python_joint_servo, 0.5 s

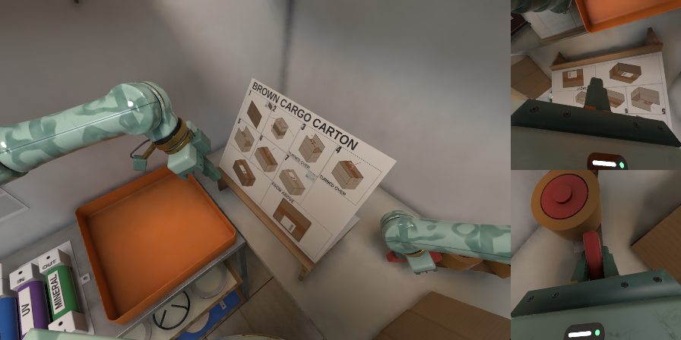R joints 65 50 -112 94 73 -103 5, 372 -432 52, 4 -65 -76, -100 -7 1, 22. L joints 70 49 -71 114 108 -85 10, 433 128 280, 11 -44 -89, 97 25 0, 0. Torso joints 457. Base. Head 5 49. Camera 110 6 672, 66 6 -75, 9 -100 0
right.servo_j([1.136, 0.870, -1.962, 1.644, 1.275, -1.797, 0.082])
right.gripper.move(0.022)
left.servo_j([1.213, 0.851, -1.238, 1.986, 1.883, -1.476, 0.170])
left.gripper.move(0.000)
torso.move(0.457)
base.move(0.000, 0.000, 0.000)
head.move(0.086, 0.847)

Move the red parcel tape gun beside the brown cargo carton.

right.servo_j([1.092, 0.799, -2.031, 1.887, 1.092, -1.935, 0.125])
right.gripper.move(0.000)
left.servo_j([1.213, 0.851, -1.238, 1.987, 1.883, -1.475, 0.170])
